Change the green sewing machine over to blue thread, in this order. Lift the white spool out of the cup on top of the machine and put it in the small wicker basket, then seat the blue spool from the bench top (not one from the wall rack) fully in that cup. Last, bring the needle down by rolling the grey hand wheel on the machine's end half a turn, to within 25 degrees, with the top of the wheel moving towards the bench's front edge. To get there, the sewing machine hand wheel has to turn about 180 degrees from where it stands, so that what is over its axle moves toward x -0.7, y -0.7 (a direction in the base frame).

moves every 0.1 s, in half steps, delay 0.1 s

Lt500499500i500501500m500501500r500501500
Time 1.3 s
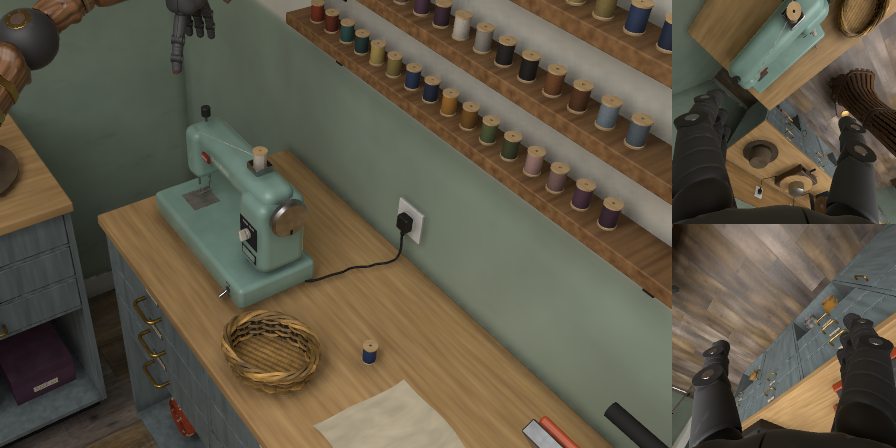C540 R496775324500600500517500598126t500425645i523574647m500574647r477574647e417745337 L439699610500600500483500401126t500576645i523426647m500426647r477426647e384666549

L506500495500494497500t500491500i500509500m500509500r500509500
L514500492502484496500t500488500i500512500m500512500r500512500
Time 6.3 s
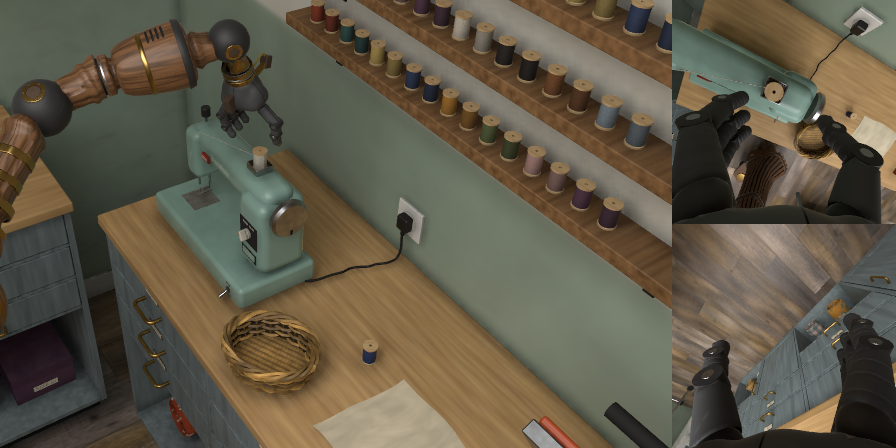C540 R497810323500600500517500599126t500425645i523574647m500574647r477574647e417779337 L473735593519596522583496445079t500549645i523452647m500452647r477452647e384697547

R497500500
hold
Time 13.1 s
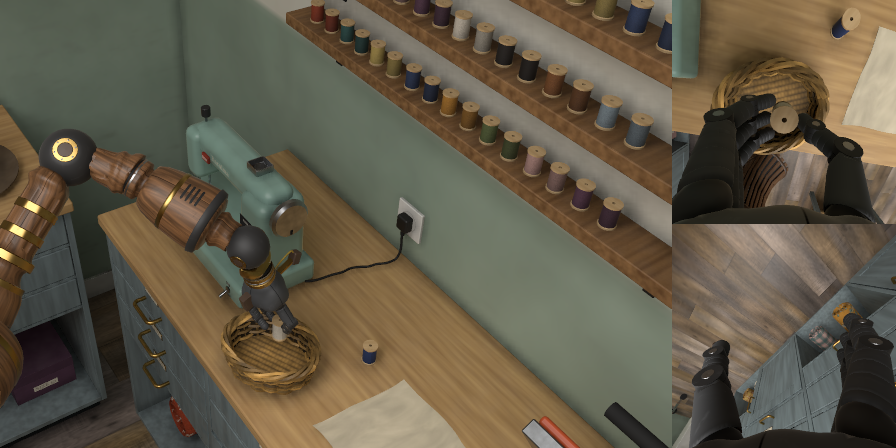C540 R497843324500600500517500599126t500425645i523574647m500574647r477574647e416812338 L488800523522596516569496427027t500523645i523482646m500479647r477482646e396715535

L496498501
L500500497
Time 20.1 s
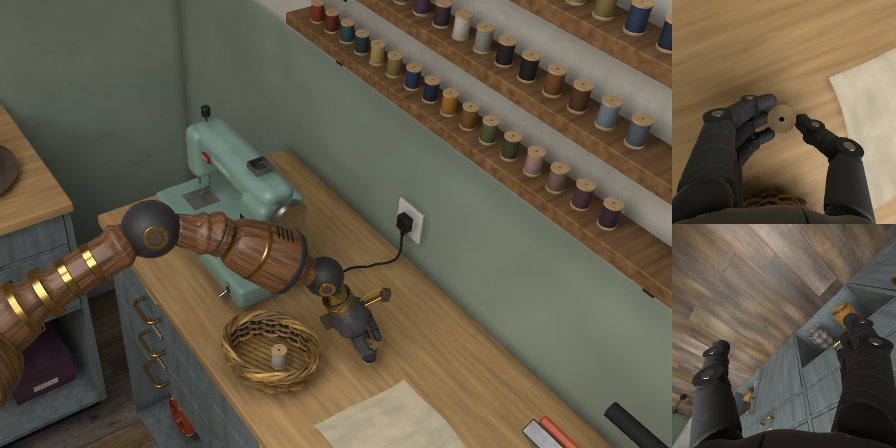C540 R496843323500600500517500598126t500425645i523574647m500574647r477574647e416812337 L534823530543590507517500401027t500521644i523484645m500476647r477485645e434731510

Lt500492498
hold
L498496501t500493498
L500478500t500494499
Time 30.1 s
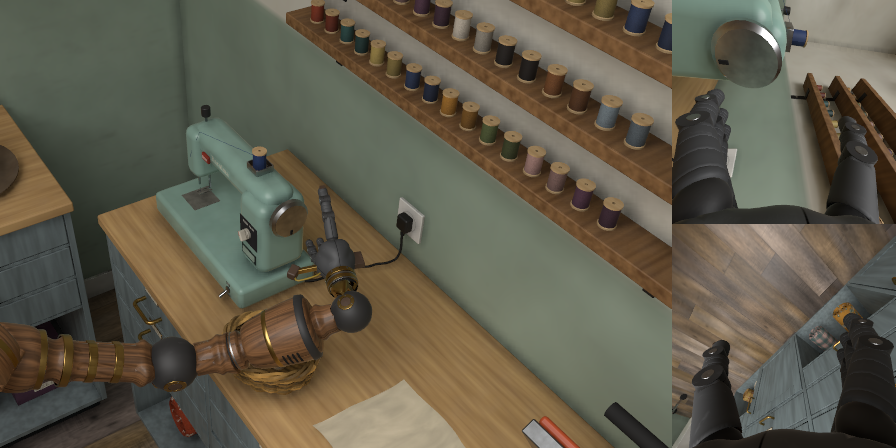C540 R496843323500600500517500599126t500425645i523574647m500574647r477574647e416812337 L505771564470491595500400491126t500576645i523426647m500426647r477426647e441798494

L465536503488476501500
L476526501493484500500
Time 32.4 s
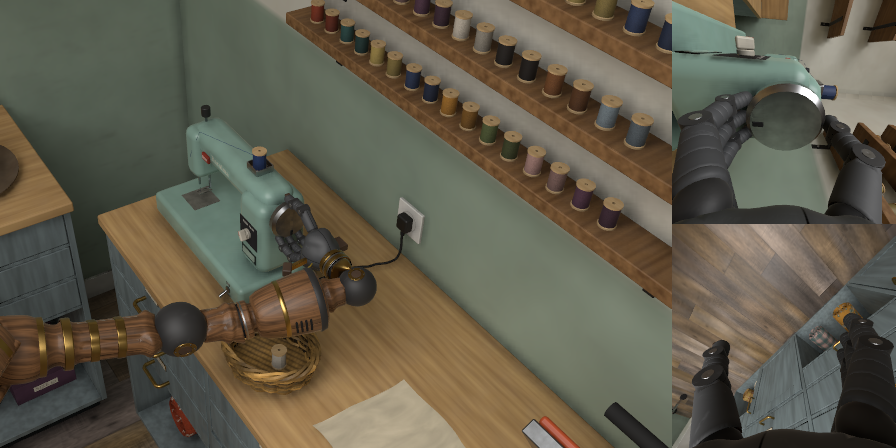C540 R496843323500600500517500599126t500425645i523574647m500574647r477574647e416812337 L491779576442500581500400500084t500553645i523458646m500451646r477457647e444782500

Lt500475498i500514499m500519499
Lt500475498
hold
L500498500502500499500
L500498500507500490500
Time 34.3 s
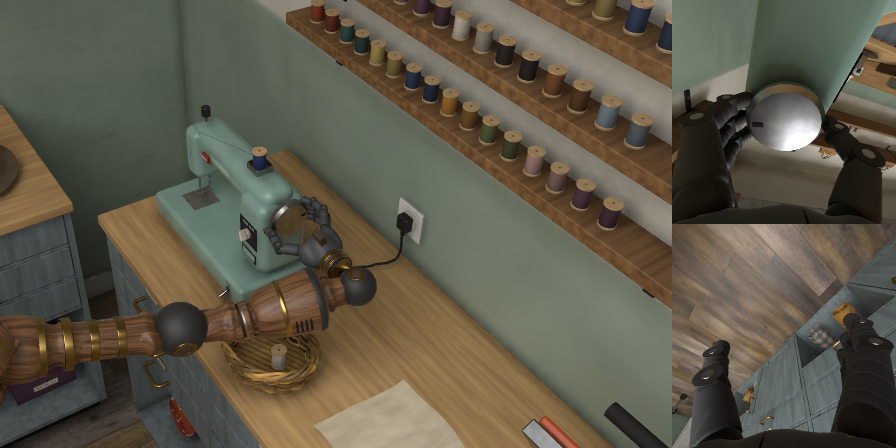C540 R497843324500600500517500598126t500425645i523574647m500574647r477574647e417812338 L491779577443500582425539447084t500553645i523458647m500452646r477457647e444782500

R499498498 L494500499550496426500
L496502498550498426500
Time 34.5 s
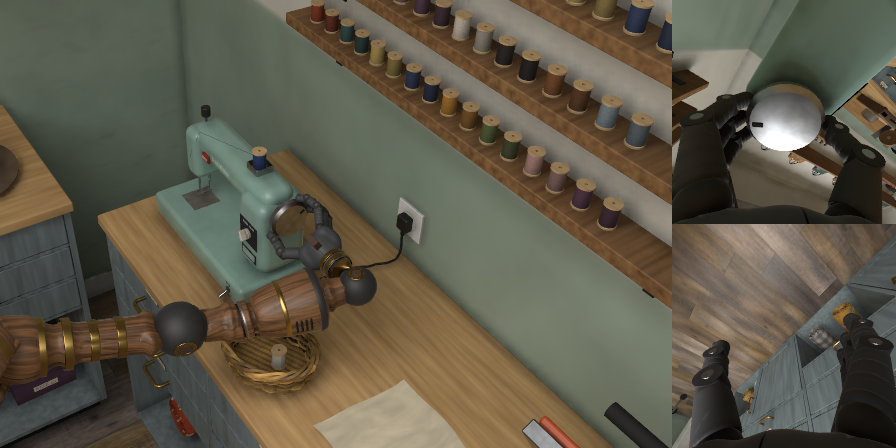C540 R497843324500600500517500599126t500425645i523574647m500574647r477574647e417812338 L491779577442500582440567457084t500553645i523458647m500451646r477457647e444780500

L496502498551498428500
L496502498544498435500
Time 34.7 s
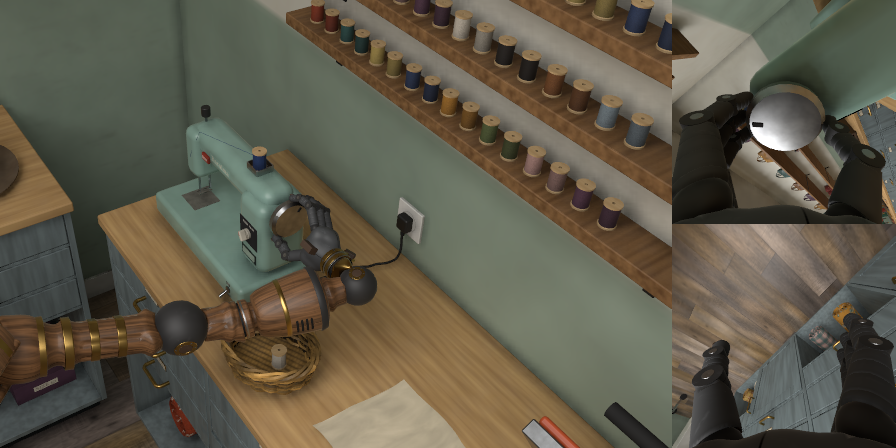C540 R497843323500600500517500599126t500425645i523574647m500574647r477574647e417812337 L491779577442500582461588473084t500553645i523458647m500451646r477457647e444781500

L496504498536498444500
L496504498526498458500
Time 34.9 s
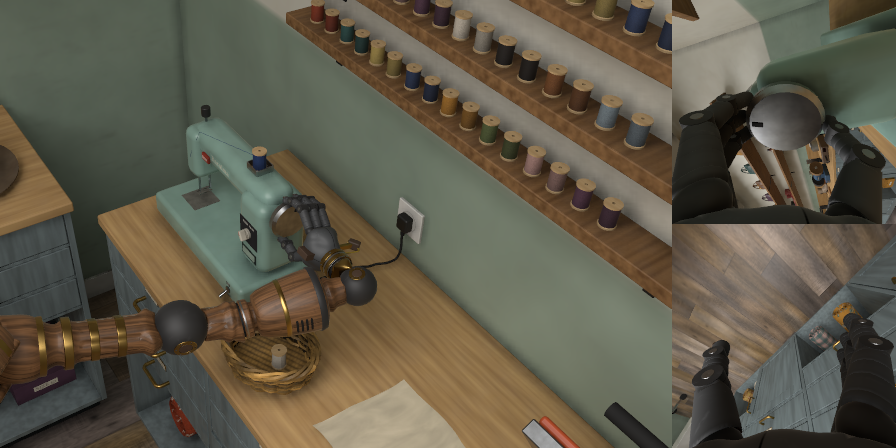C540 R497843323500600500517500599126t500425645i523574647m500574647r477574647e417812337 L491778576442500582483598489084t500553645i523458647m500451646r477457647e444781500

L497504500515498474500
R498500501 L497504500506498488500
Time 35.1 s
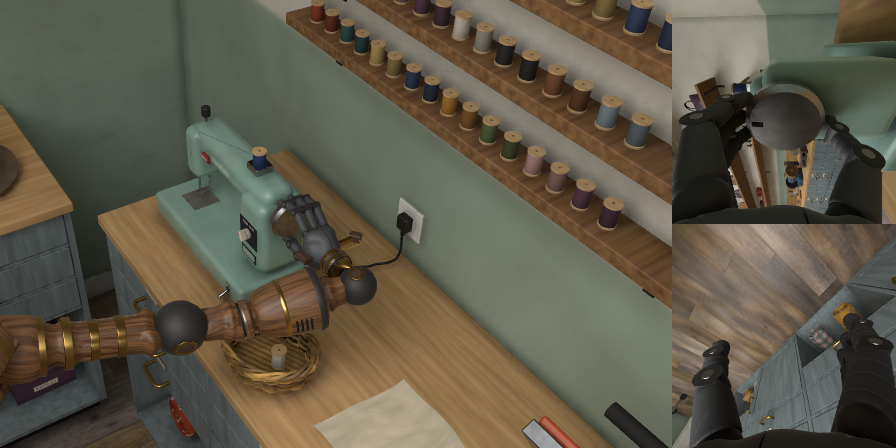C540 R497843323500600500517500599126t500425645i523574647m500574647r477574647e417812337 L491778576442500581497600498084t500553645i523458647m500451646r477457647e444780500

hold
hold
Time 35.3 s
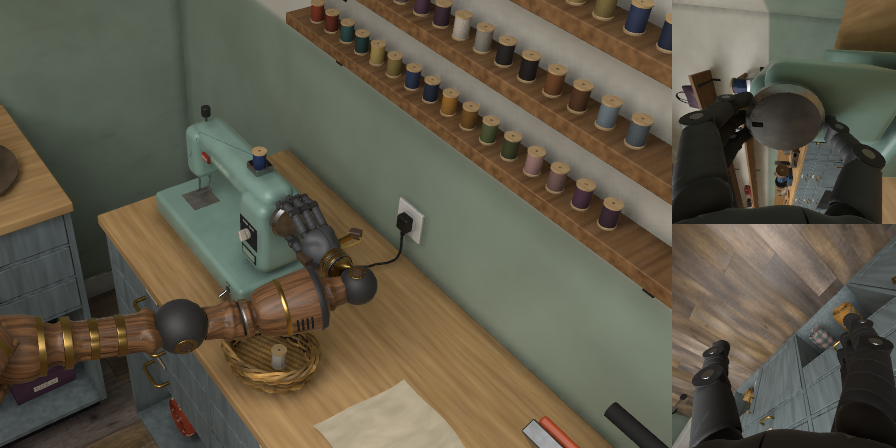C540 R497843323500600500517500599126t500425645i523574647m500574647r477574647e417812338 L491778576442500581500600500084t500553645i523458647m500451646r477457647e444779500

hold
Lt500482500i500511499m500515500r500511499
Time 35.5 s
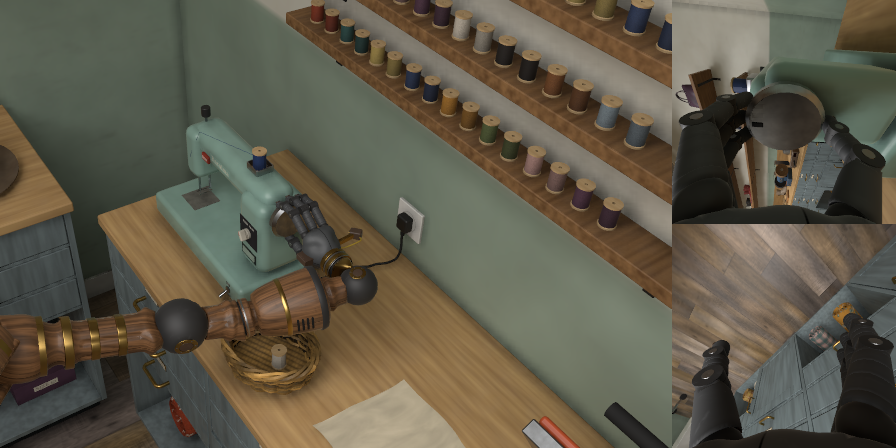C540 R497843323500600500517500598126t500425645i523574647m500574647r477574647e416812337 L491778576442500581500600500084t500553645i523458647m500451647r477457647e444779500

Lt500494500i500504500m500505500r500504500
R500498500 L498504497t500501500i500499500m500499500r500499500
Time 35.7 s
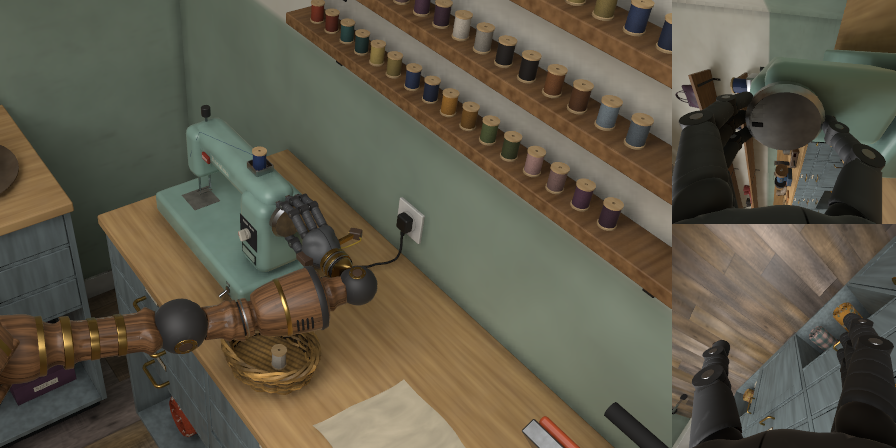C540 R496843323500600500517500598126t500425645i523574647m500574647r477574647e416812337 L491778576442500581500600500084t500553645i523457647m500451647r477456647e444779500

R501498502 L497504500t500502500i500498500m500498500r500498500
R501498502 Lt500504500i500498500m500498500r500497500
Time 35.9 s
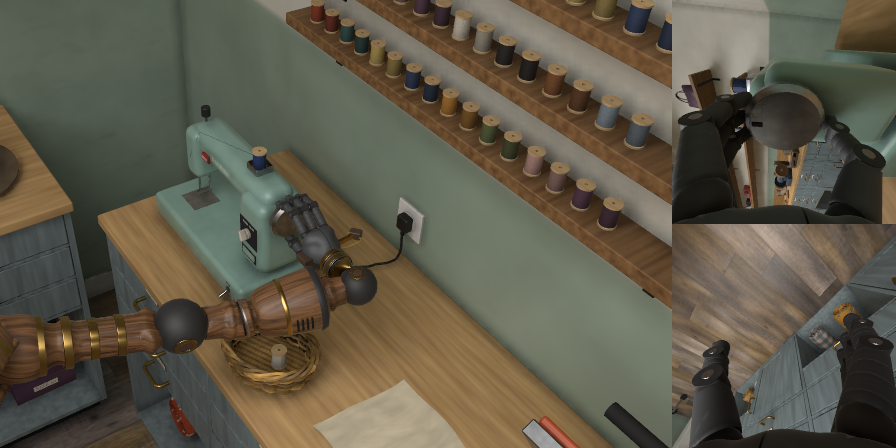C540 R496843323500600500517500599126t500425645i523574647m500574647r477574647e416812337 L491779576442500581500600500087t500554645i523455647m500449646r477455647e445779500

Lt500505500i500497500m500497500r500497500
L498500501500500500500t500510500i500484500m500489500r500485500
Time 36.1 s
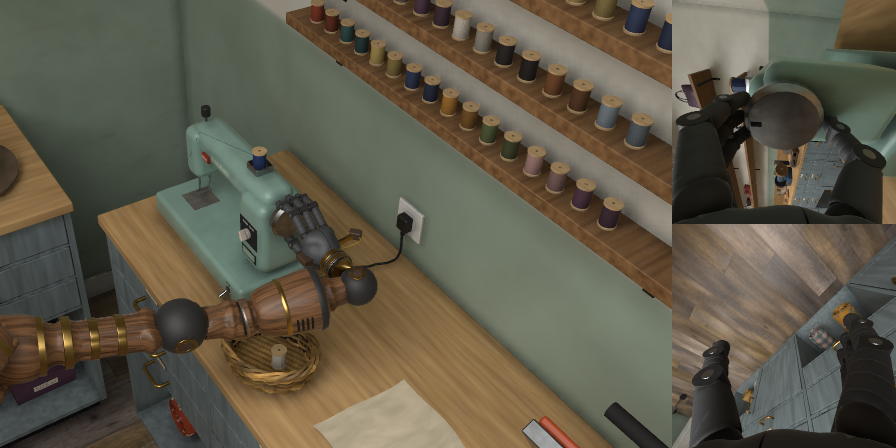C540 R497843323500600500517500599126t500425645i523574647m500574647r477574647e417812338 L491779576441500581500600500090t500555645i523454647m500447646r477453647e445779500

Lt500517500i500476499m500480500r500482500
Lt500515501i500476500m500484501r500479500
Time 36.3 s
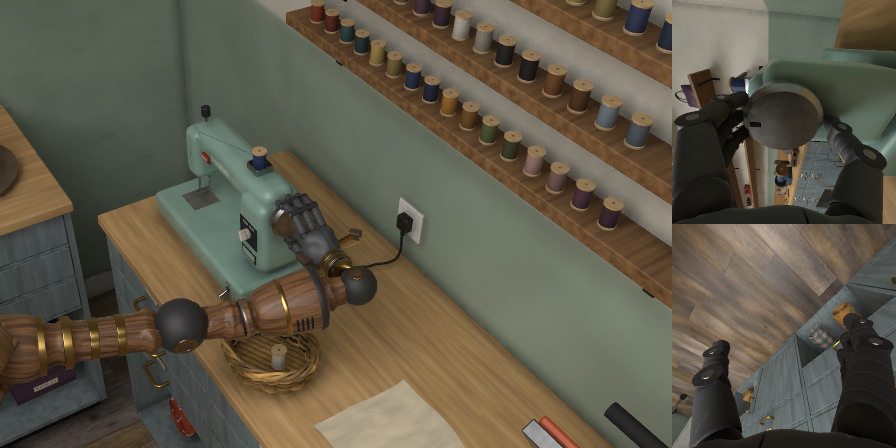C540 R497843324500600500517500599126t500425645i523574647m500574647r477574647e417812338 L491779576441500581500600500101t500560645i523446647m500442647r477446647e444780500

L500500497i500488500m500491500r500487500
L507498485500506500500i500494500m500496500r500490500
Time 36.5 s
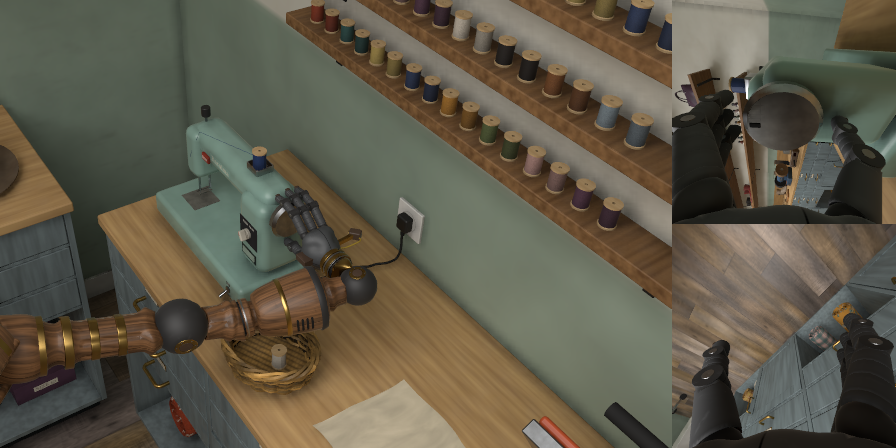C540 R497843324500600500517500599126t500425645i523574647m500574647r477574647e417812338 L491779577441500581500600500124t500571645i523429647m500429647r477432647e445779500

L515496467500512500500t500504500r500496500
L525492449500518500500
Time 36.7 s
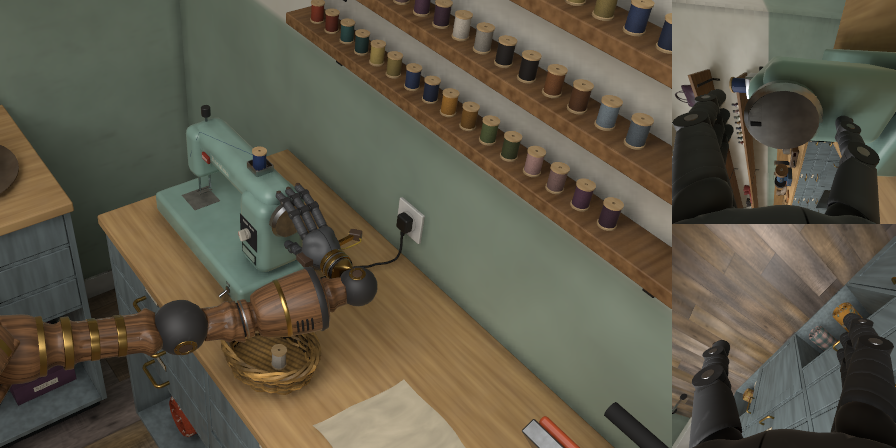C540 R496843323500600500517500599126t500425645i523574647m500574647r477574647e416812337 L492779574444500583500600500126t500573646i523427647m500427647r477427647e443787499

L530486436500522500500t500502499r500500499
L528484437500522500500
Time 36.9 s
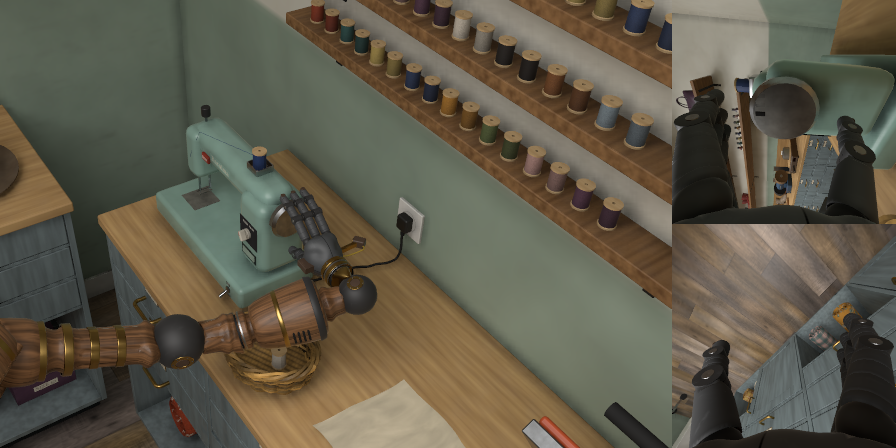C540 R496843324500600500517500599126t500425645i523574647m500574647r477574647e416812337 L496778568450501587500600500126t500576645i523426647m500426647r477426647e442793496

L524484448501518502500
L517486463503512500500r500499500
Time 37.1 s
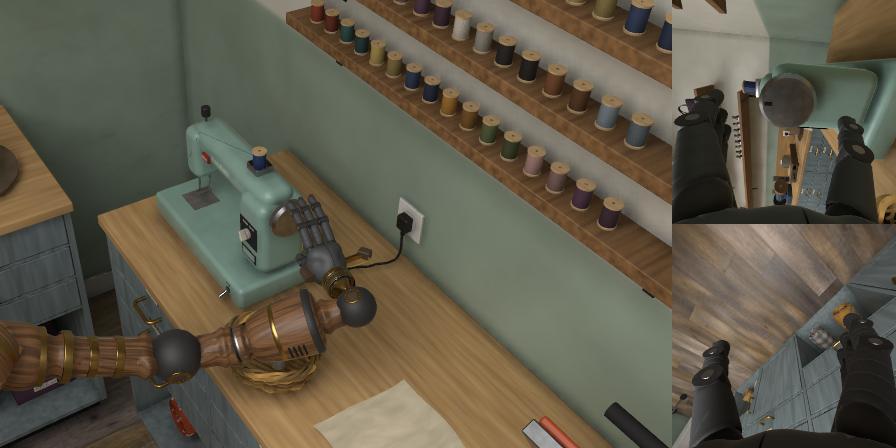C540 R496843323500600500517500599126t500425645i523574647m500574647r477574647e416812337 L499776562458501591500600499126t500575645i523426647m500426647r477427647e442797493

L511492477502508499500
L506496488500504500500
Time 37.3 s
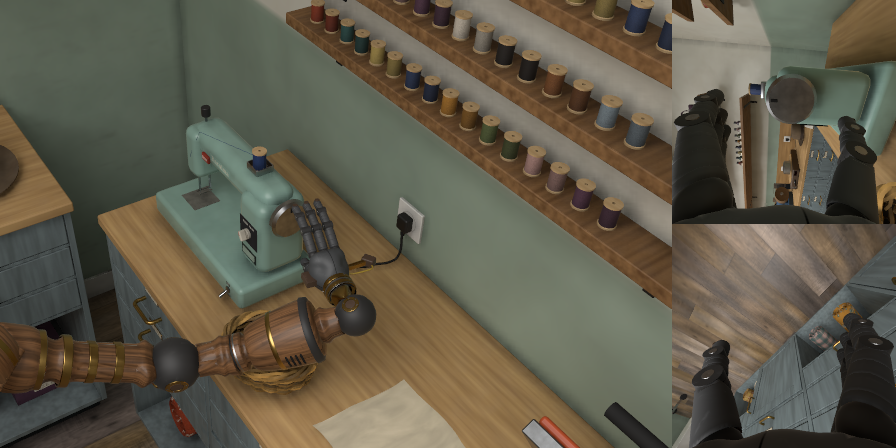C540 R496843323500600500517500599126t500425645i523574647m500574647r477574647e416812337 L501775558461500592500600500126t500575645i523426647m500426647r477426646e442798492

hold
hold
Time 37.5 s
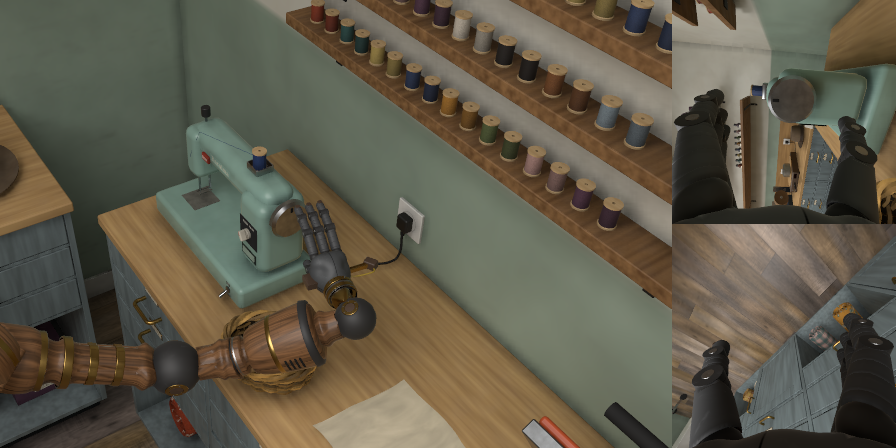C540 R497843324500600500517500599126t500425645i523574647m500574647r477574647e417812338 L501775557462500593500600500126t500575645i523426647m500426647r477425647e442798492

hold
R500500500 L498500501
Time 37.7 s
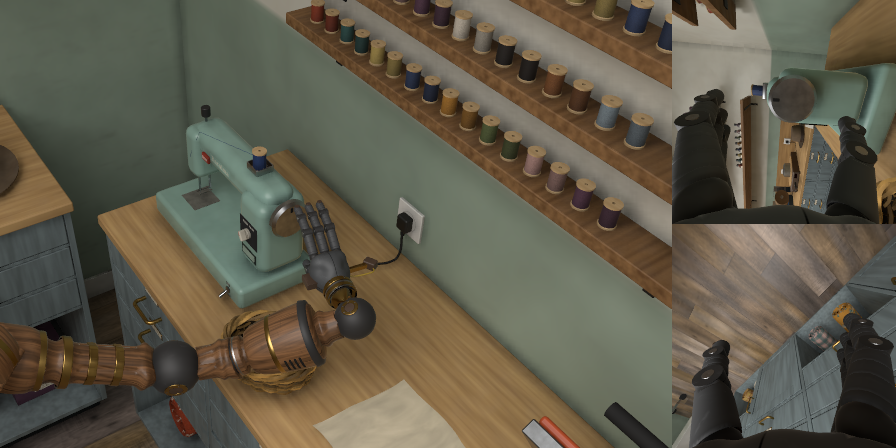C540 R496843324500600500517500599126t500425645i523574647m500574647r477574647e417812338 L501774558462500593500600500126t500575645i523426647m500426647r477426647e441798492

R500500497 L502500499
L503500498
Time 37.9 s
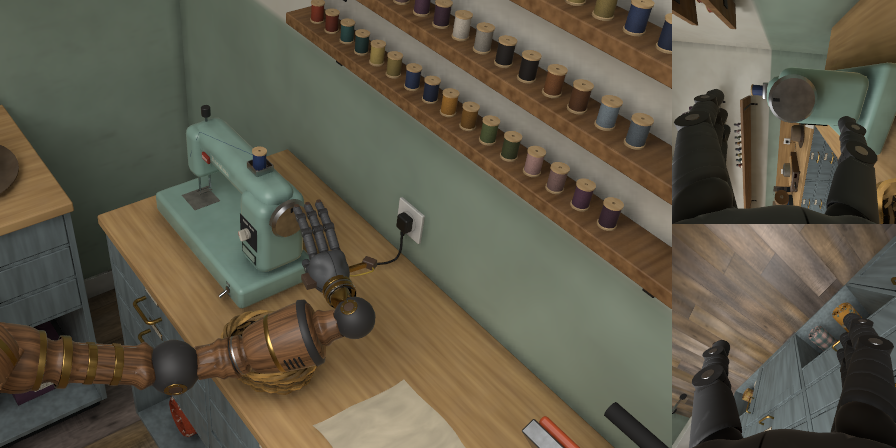C540 R497843324500600500517500599126t500425645i523574647m500574647r477574647e417812338 L501775558462500593500600500126t500575645i523426647m500426647r477426647e441798492

L503500498
hold
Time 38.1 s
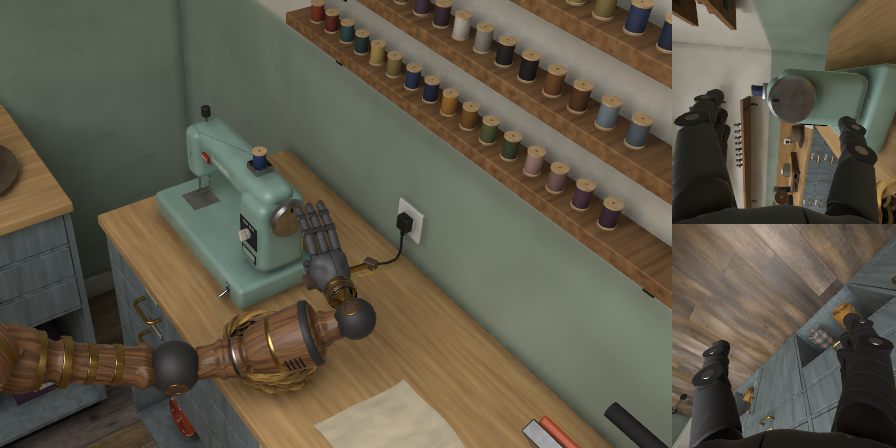C540 R497843323500600500517500598126t500425645i523574647m500574647r477574647e417812337 L502775557462500593500600500126t500575645i523426647m500426647r477426647e442798491

hold
L497498502
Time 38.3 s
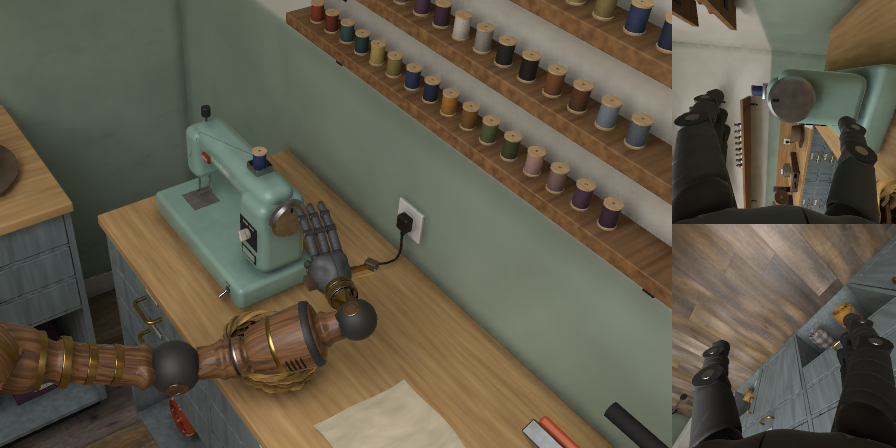C540 R497843323500600500517500598126t500425645i523574647m500574647r477574647e417812337 L502775557462500593500600500126t500575645i523426647m500426647r477426647e442798491

hold
hold
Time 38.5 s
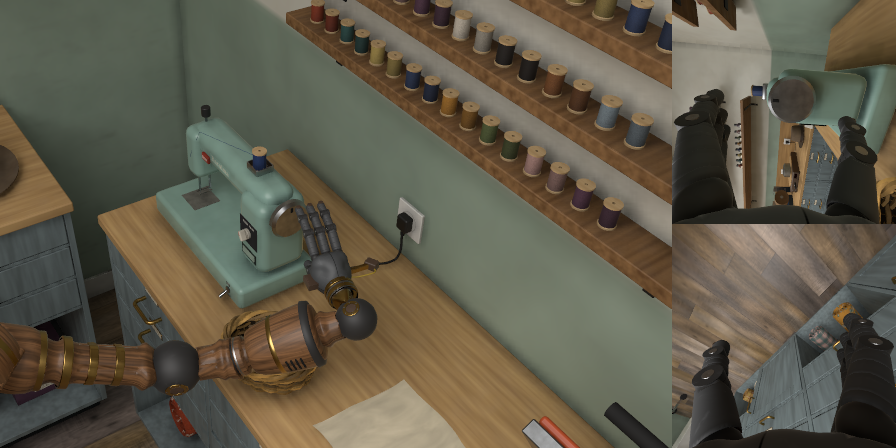C540 R497843323500600500517500598126t500425645i523574647m500574647r477574647e417812337 L502775557462500593500600500126t500575645i523426647m500426647r477426647e442798491

hold
R500500500 L500500500
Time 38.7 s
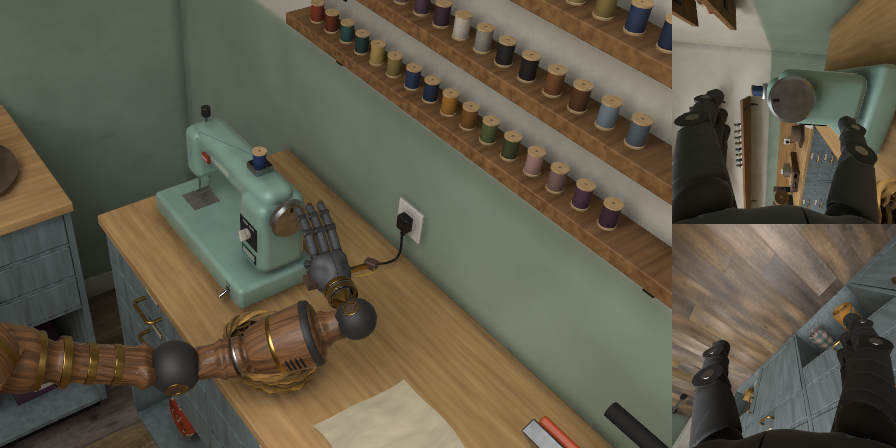C540 R497843323500600500517500598126t500425645i523574647m500574647r477574647e417812337 L502775557462500593500600500126t500575645i523426647m500426647r477426647e442798491

hold
hold
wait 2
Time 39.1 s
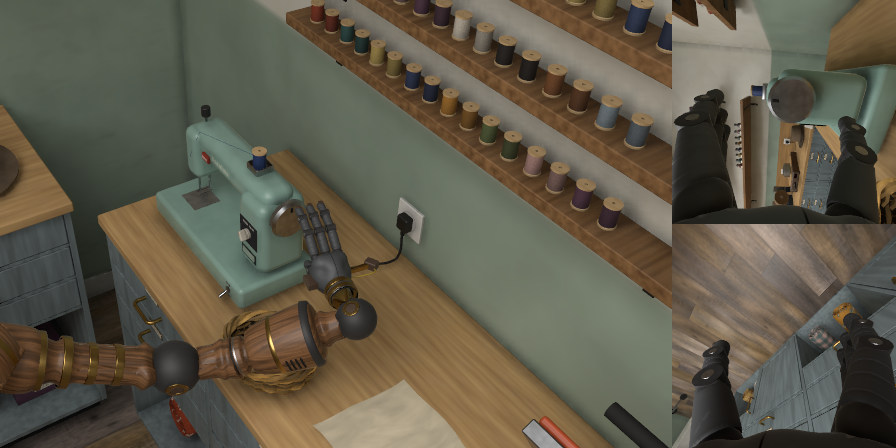C540 R497843323500600500517500599126t500425645i523574647m500574647r477574647e417812337 L502775557462500593500600500126t500575645i523426647m500426647r477426647e442798491

hold
hold
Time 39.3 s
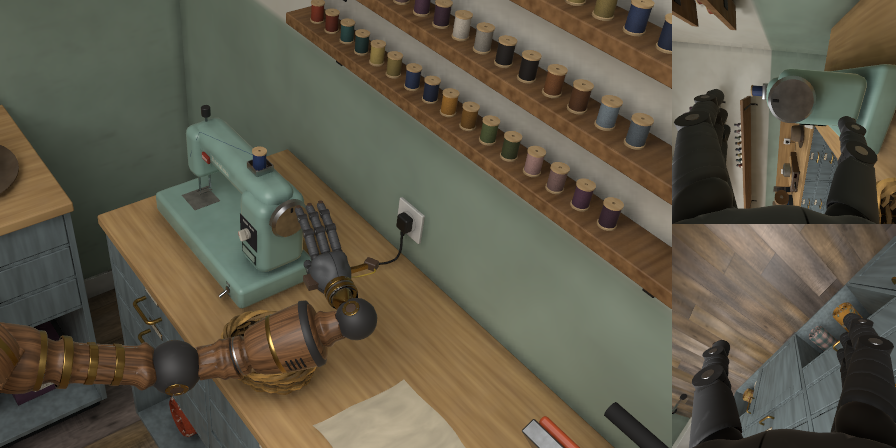C540 R497843324500600500517500599126t500425645i523574647m500574647r477574647e417812338 L502775557462500593500600500126t500575645i523426647m500426647r477426647e442798491

hold
R497498500
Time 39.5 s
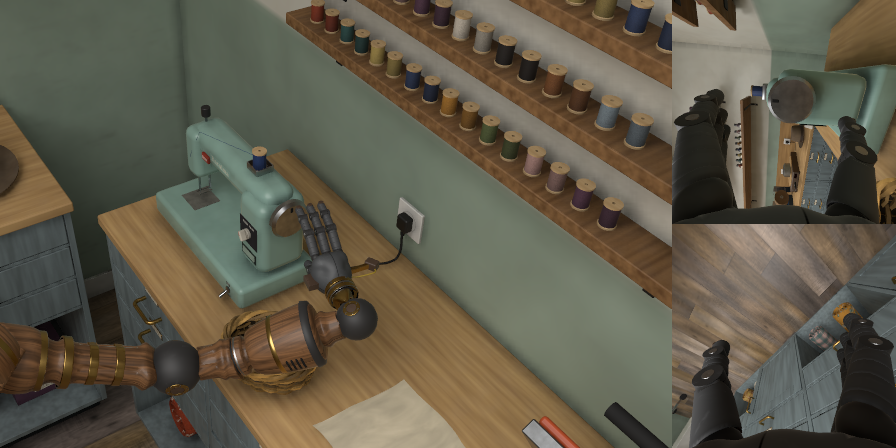C540 R497843323500600500517500598126t500425645i523574647m500574647r477574647e416812337 L502775557462500593500600500126t500575645i523426647m500426647r477426647e442798491

hold
hold
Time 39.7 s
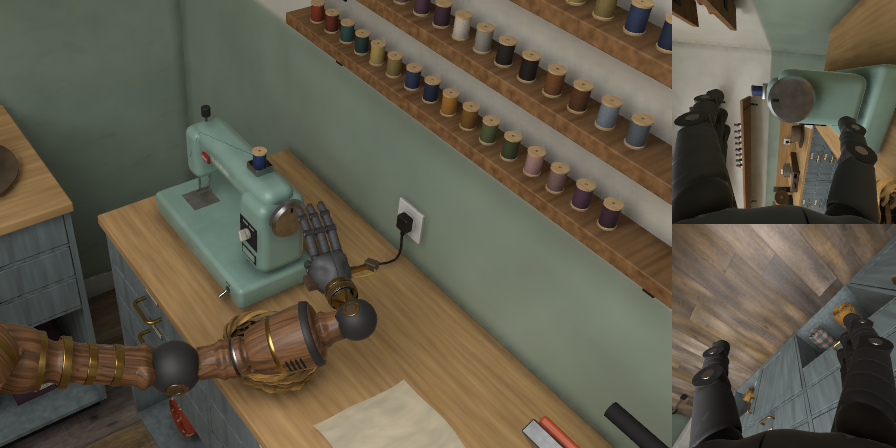C540 R496843323500600500517500598126t500425645i523574647m500574647r477574647e416812337 L501775557462500593500600500126t500575645i523426647m500426647r477426647e442798491

hold
L498498501
hold
hold
hold
L500500497500502500500
hold
hold
hold
hold
hold
hold
hold
hold
hold
hold
hold
hold
hold
hold
hold
hold
hold
hold
hold
hold
hold
R498498501 L498498501
R499500498 L503500498
hold
hold
hold
R500498500
hold
hold
L498498501
hold
hold
hold
hold
hold
hold
hold
hold
hold
hold
hold
R498498501
L497498500
L500500500
L501500502
hold
hold
hold
R496498498
hold
R499500498 L499500498
hold
hold
hold
hold
hold
hold
hold
hold
hold
hold
hold
hold
hold
hold
hold
hold
hold
hold
hold
hold
hold
hold
hold
hold
R498498501 L500498500
R499500498 L503500498
hold
hold
L497498500
R500498500
hold
hold
hold
hold
hold
hold
hold
hold
hold
hold
hold
hold
hold
R498498501 L497498502
hold
R502500503 L500500503
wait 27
L499498498
hold
L500498497
hold
L502500499
done
